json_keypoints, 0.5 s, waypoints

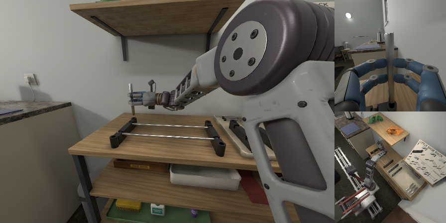R 885 463 159, 18 98 -1, 98 -18 -1, 10, tips 18 -12 130, 18 14 129, -18 14 129, -18 -12 129. Base. Head 7 18. Camera 327 201 271, 94 11 -31, 12 -99 0
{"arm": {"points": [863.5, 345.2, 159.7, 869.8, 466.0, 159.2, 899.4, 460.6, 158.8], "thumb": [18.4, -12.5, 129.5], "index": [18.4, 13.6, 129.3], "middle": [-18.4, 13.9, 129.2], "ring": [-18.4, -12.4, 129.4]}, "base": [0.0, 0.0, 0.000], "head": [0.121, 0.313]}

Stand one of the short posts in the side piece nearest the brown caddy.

{"arm": {"points": [863.4, 345.3, 147.9, 874.7, 465.2, 147.9, 894.4, 461.7, 147.4], "thumb": [18.4, -8.4, 126.8], "index": [18.4, 4.9, 124.9], "middle": [-18.4, 5.2, 124.8], "ring": [-18.4, -3.4, 124.5]}, "base": [0.0, 0.1, 0.000], "head": [0.118, 0.313]}
